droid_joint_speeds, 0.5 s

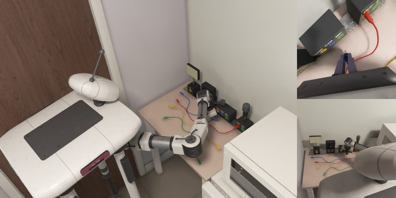R joints 69 96 -91 106 78 -79 74, 780 -167 60, 30 -15 -94, -57 -82 -5, 10. Torso joints 502. Base. Camera -215 -918 1378, 43 61 -67, 73 -67 -14

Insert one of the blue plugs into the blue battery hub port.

[-0.02, -0.02, 0.00, -0.02, 0.06, 0.10, -0.69, 1.00, 0.001, 0.000, 0.000, 0.000]
